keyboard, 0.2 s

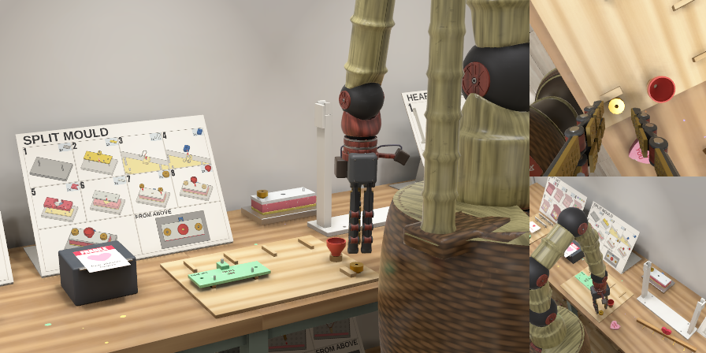R 176 526 1462, -1 100 0, -5 0 100, 39. Camera 604, 0 26 96, 100 1 0

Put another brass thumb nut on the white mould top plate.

> f14 s2 x5
